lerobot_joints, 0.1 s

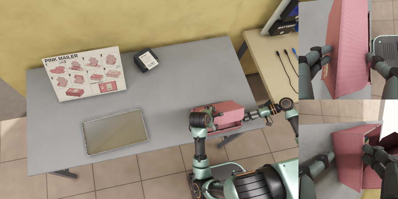R joints -3 3 92 61 -89 -91, 403 -56 861, 0 85 -52, 0 52 85, 53, tips 0 -36 145, 12 35 146, -12 35 147. L joints 0 14 121 51 -101 17, 424 146 974, 16 -58 -80, -98 0 -19, 67, tips 0 43 145, 12 -39 147, -12 -43 146. Torso joints 788. Base. Camera 128 579 2185, 37 -9 -93, -23 -97 1
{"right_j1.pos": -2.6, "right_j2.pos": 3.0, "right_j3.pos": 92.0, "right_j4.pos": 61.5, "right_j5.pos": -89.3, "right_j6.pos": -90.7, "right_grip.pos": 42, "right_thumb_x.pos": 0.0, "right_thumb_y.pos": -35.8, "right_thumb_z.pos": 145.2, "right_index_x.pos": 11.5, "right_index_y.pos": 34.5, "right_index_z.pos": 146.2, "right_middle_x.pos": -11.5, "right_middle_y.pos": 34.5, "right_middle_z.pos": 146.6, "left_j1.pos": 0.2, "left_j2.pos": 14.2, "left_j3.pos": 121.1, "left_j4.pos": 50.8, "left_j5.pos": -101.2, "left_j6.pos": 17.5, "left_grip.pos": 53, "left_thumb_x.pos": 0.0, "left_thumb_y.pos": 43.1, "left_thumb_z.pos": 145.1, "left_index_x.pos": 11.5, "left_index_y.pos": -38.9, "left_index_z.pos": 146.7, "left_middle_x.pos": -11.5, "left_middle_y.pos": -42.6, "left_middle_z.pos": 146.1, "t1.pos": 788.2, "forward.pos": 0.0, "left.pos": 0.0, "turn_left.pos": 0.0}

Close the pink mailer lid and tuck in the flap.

{"right_j1.pos": -2.5, "right_j2.pos": 2.8, "right_j3.pos": 91.8, "right_j4.pos": 60.9, "right_j5.pos": -89.4, "right_j6.pos": -90.5, "right_grip.pos": 30, "right_thumb_x.pos": 0.0, "right_thumb_y.pos": -36.0, "right_thumb_z.pos": 145.6, "right_index_x.pos": 11.5, "right_index_y.pos": 30.3, "right_index_z.pos": 145.8, "right_middle_x.pos": -11.5, "right_middle_y.pos": 30.1, "right_middle_z.pos": 146.4, "left_j1.pos": -1.7, "left_j2.pos": 11.6, "left_j3.pos": 122.4, "left_j4.pos": 45.3, "left_j5.pos": -101.7, "left_j6.pos": 15.1, "left_grip.pos": 55, "left_thumb_x.pos": 0.0, "left_thumb_y.pos": 44.8, "left_thumb_z.pos": 145.1, "left_index_x.pos": 11.5, "left_index_y.pos": -39.7, "left_index_z.pos": 146.7, "left_middle_x.pos": -11.5, "left_middle_y.pos": -41.1, "left_middle_z.pos": 145.9, "t1.pos": 787.9, "forward.pos": 0.0, "left.pos": 0.0, "turn_left.pos": 0.0}
